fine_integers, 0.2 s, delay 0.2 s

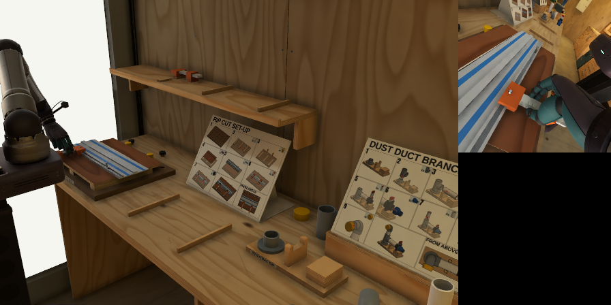R 328 358 81, 18 -2 -98, 0 -100 2, 20, tips 15 28 124, 24 62 125, 6 63 126, -10 43 55, -22 42 51. Base. Camera -380 -1495 811, 62 69 -37, 74 -67 -1
32843,35776,8142,31096,-41,2884,1995,1536,2769,12428,2447,6249,12533,627,6278,12601,-994,4290,5547,-2194,4188,5059,0,0,0

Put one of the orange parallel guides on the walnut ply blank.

32886,35741,7813,31171,-61,2747,506,1810,5856,11225,2175,4702,11964,540,4729,11913,-1005,4313,5515,-2157,4188,5061,2,0,0
